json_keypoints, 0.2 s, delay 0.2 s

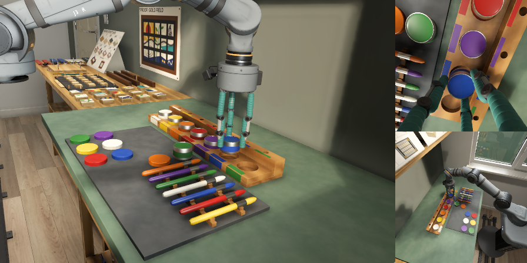R 685 -172 869, 0 1 -100, 52 86 0, 50. Base. Camera 183 -732 1158, 54 77 -34, 83 -56 5
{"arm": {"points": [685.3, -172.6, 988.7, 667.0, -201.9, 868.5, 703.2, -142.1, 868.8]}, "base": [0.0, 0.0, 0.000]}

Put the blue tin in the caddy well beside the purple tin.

{"arm": {"points": [684.7, -172.2, 977.0, 669.2, -197.6, 856.8, 700.8, -145.6, 857.2]}}
